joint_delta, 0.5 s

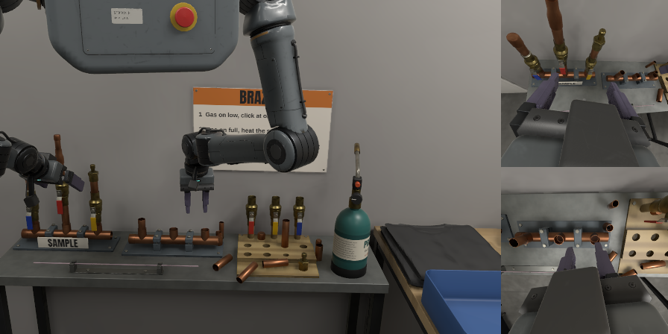R joints -19 11 -20 104 10 -72 24, 334 -190 906, 20 -4 -98, -19 -98 0, 39. L joints -29 29 -13 115 -17 -24 18, 375 171 1006, 67 -42 -62, -53 -85 0, 94. Torso joints 671. Base. Camera -934 153 1472, 88 -36 -32, -37 -93 3

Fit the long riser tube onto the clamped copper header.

R387429778543267577461500 L500499500500501500499500 B500500500
